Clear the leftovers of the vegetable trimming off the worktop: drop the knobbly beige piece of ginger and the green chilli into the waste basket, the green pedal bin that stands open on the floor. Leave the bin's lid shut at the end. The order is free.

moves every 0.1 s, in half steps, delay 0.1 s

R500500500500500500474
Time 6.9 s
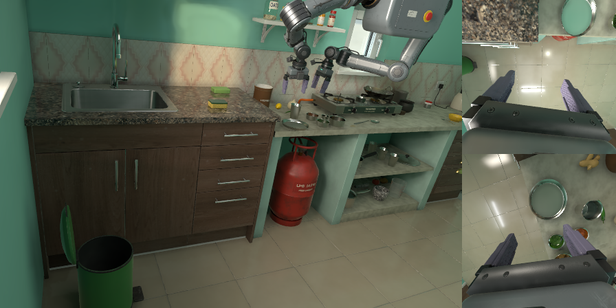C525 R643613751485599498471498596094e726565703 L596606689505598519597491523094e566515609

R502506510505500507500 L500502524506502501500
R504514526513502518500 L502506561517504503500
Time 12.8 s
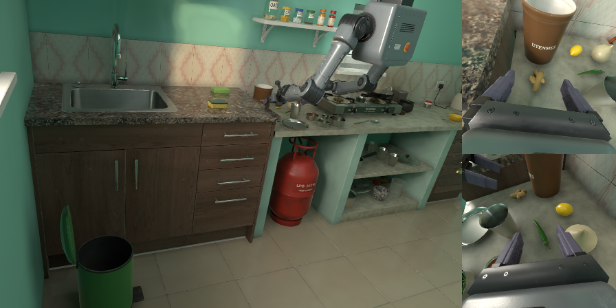C525 R638654826420558481477500597068e720599773 L585652784478558579596500527094e610596654

hold
L500502500
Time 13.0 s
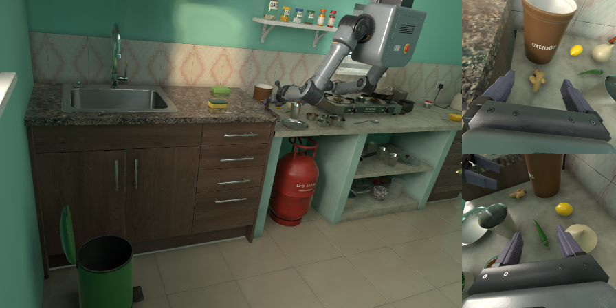C525 R638653827420558481477500597068e720599773 L585652784478558579596500527094e610596654

hold
R500502500
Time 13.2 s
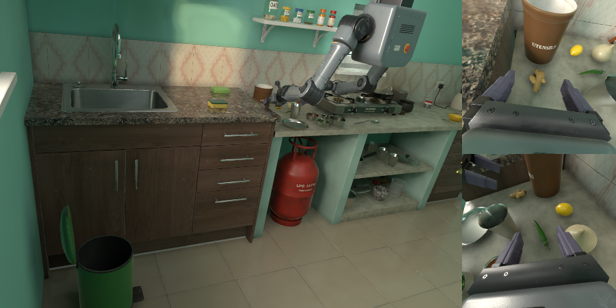C525 R638653827420558481477500597068e720599773 L585652784478558579596500527094e610596654

R488510498500500500496 L496510513500498500496
R462526492 L490528540500494500500
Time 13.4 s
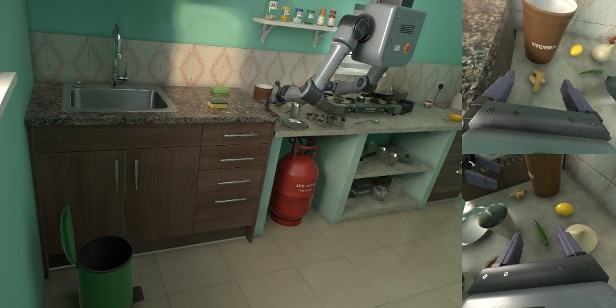C525 R637654826420558481477500597068e720599773 L585653785478558579596500527094e611596656

R450538490 L487542557500490500500
R456542493 L486546553500492500500
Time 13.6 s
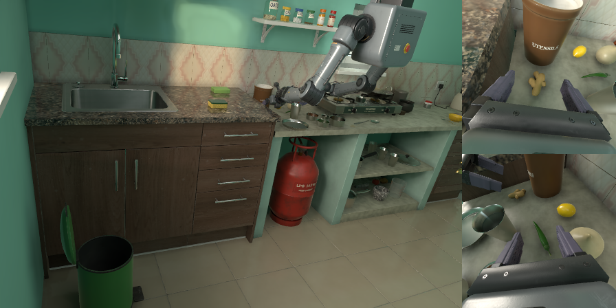C525 R631659825420557481477500597065e717598774 L584657791475558578595500530093e612598663

R473542494500500500496 L490546536500494500500
R485540494 L495544521500498500496e498500539
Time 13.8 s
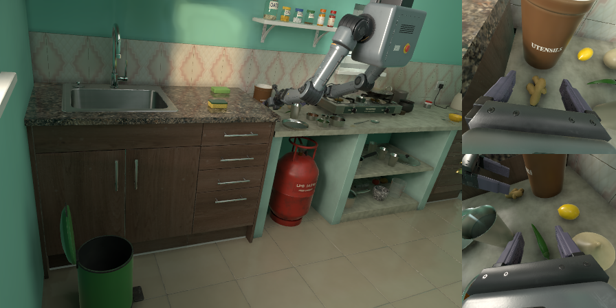C525 R628663825420557481477500597061e716597776 L582662796473558577595500533090e613599670

R491538497500500500496 L496542513e491496530
R492536499 L495538509500500500496e496498527
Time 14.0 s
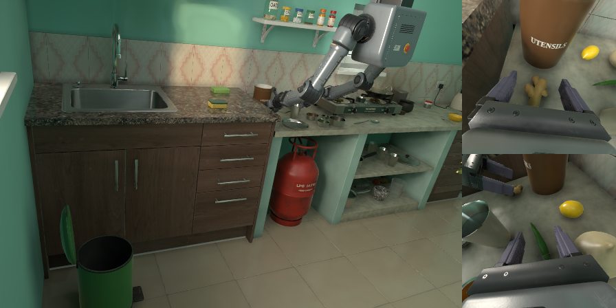C525 R627668824420557480476500597057e715596779 L582667797473558577595500532086e612599673

R494528499502502500496 L499530506
L500516502500498500496
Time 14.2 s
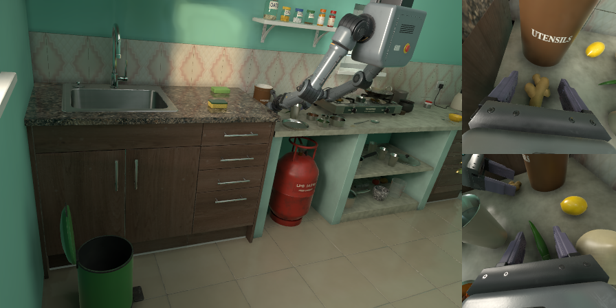C525 R626671824420557481477500597053e715595781 L582671798473557577594500533082e613599676

R502504498
L500500498500500500496
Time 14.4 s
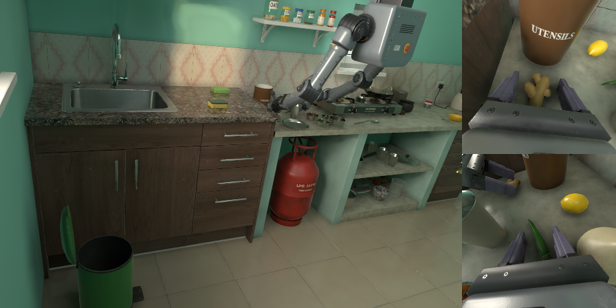C525 R626671824420557481477500597053e715595780 L582671798473557577594500533078e613599676

R500500502500500500496
L500500500500500500496
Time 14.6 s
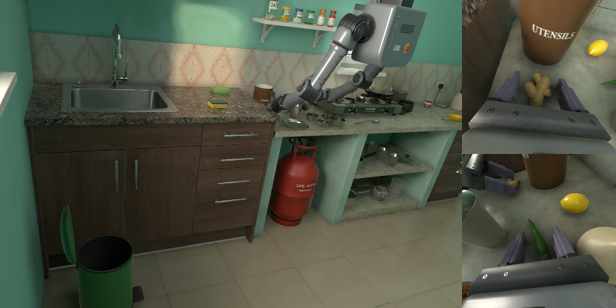C525 R626671824420557481477500597049e715595780 L582671798473557577594500533074e613599676

R500500500500500500496
L500500500500500500496
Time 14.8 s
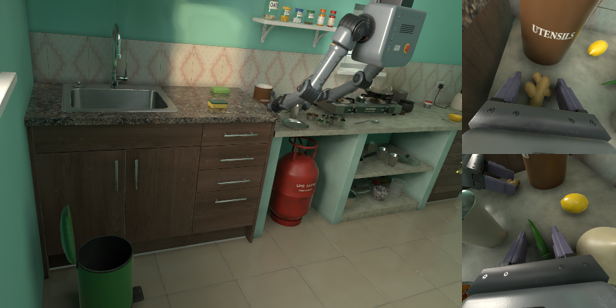C525 R626671824420557481477500597045e715595780 L582671798473557577594500533070e613599676

R500500500500500500496 L500500500
L500500500500500500496
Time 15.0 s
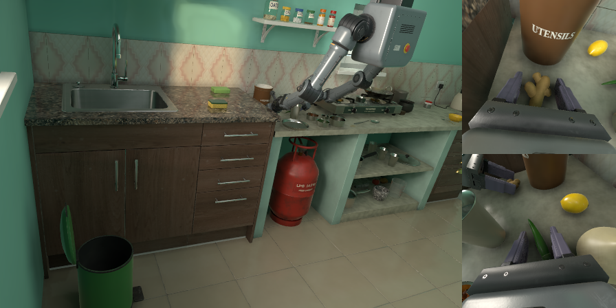C525 R626671824420557481477500597041e715595780 L582671798473557577594500533066e613599676

R500500500500500500496
L500500500500500500496
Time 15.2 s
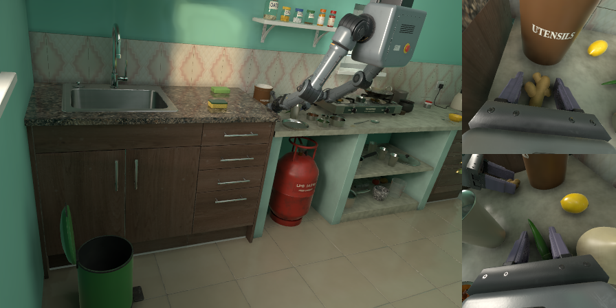C525 R626671824420557481477500597037e715595780 L582671798473557577594500533062e613599676

R500500500500500500496
L500500500500500500496
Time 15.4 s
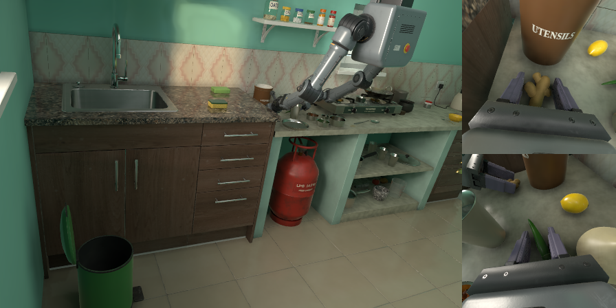C525 R626671824420557481477500597033e715595780 L582671798473557577594500533058e613599676

R500500500500500500496
L500500500500500500496
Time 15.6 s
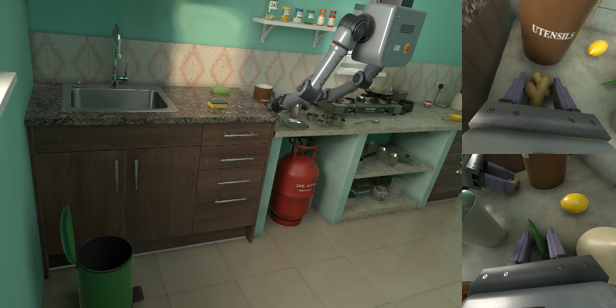C525 R626671824420557481477500597029e715595780 L582671798473557577594500533054e613599676

R500500500500500500496
L500500500500500500496
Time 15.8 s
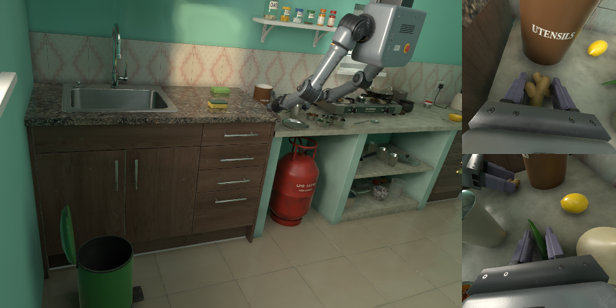C525 R626671824420557481477500597025e715595780 L582671798473557577594500533052e613599676

R500500500500500500496
hold
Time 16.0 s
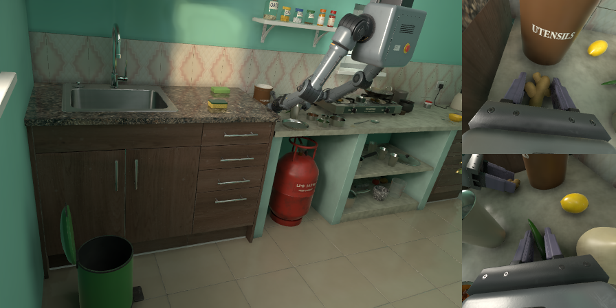C525 R626671824420557481477500597021e715595780 L582671798473557577594500533051e613599676

R500500500500500500496
hold
